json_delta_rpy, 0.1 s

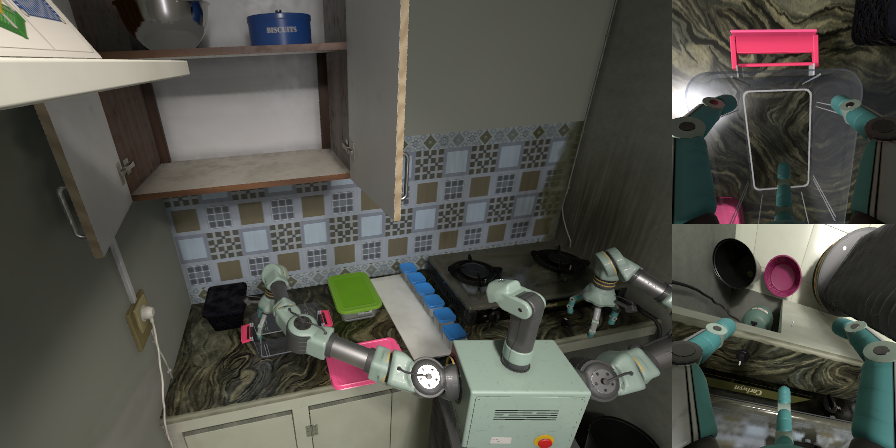R 325 -399 1014, 0 0 -100, 0 100 0, 118, tips 0 -67 147, 58 34 146, -58 34 146. L 396 742 942, 1 22 -97, 72 67 16, 116, tips 0 66 147, 57 -33 147, -58 -33 147. Base. Camera -636 398 1864, 90 6 -43, 4 -100 -4

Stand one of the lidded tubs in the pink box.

{"left": {"position": {"x": 4.6, "y": -8.9, "z": 13.6}, "rotation": {"roll": 0.1, "pitch": -0.5, "yaw": -0.5}, "grip": 0.75, "index": {"index_x": -1.6, "index_y": 1.3, "index_z": 0.0}, "middle": {"middle_x": -3.6, "middle_y": -2.7, "middle_z": 0.0}}}
